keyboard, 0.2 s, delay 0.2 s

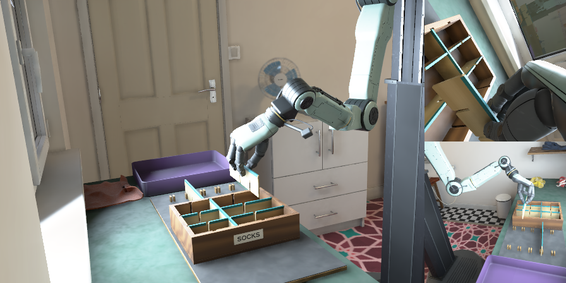R 69 354 1115, -20 89 40, -93 -5 -36, 0, tips 20 45 148, 31 63 150, 7 64 149, -14 52 68. Base. Camera 525, -2 23 97, 100 7 0

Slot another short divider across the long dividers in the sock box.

> f11 s26
